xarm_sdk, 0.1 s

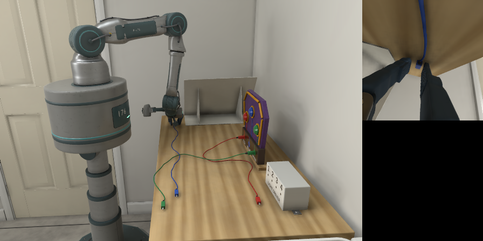R 231 446 19, -22 69 -69, -95 -31 0, 28. Base. Camera 746 -1020 562, -28 90 -32, 96 29 -3
arm.set_servo_cartesian([230.9, 446.5, 19.4, -179.8, 46.7, -71.8])
arm.set_gripper_position(260)
base.move(0.0, 0.0, 0.0)

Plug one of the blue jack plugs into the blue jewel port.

arm.set_servo_cartesian([234.8, 448.4, 20.0, -179.8, 46.7, -72.3])
arm.set_gripper_position(0)
